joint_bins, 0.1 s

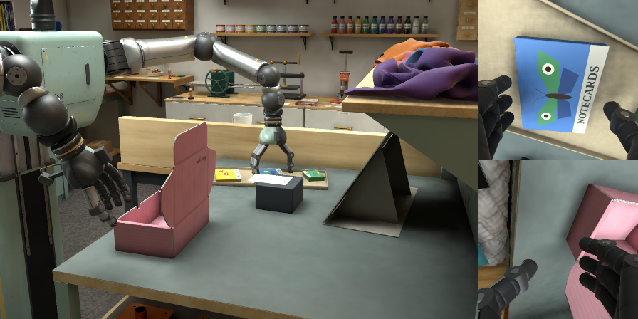R joints 120 77 -120 121 -57 11 22, 495 -292 994, 26 40 -88, -45 86 25, 47, tips 0 -33 145, 23 32 147, 0 32 146, -23 31 147. L joints 105 60 -125 82 -64 16 -31, 557 458 886, 6 -12 -99, 80 60 -2, 104, tips 0 61 145, 23 -59 147, 0 -60 147, -23 -59 147. Torso joints 735. Base. Camera 1116 -1032 1352, -40 88 -26, 91 42 0

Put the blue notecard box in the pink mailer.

128 128 128 128 128 128 128 96 128 128 128 128 128 128 128 128 128 128 128 128 126 128 128 127 130 128 128 211 128 128 128 128 128 128 128 128 128 128 128 128 128 128 128 128
